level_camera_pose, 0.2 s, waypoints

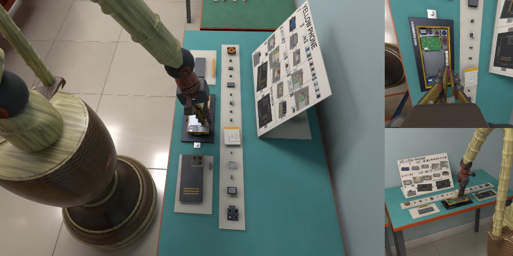R 20 773 490, 26 97 -1, 96 -26 -6, 6. Base. Camera 835, -3 86 50, 100 3 0
R505693373526597499596474494006 B500500500

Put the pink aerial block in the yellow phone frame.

R505694373526597499596474494000
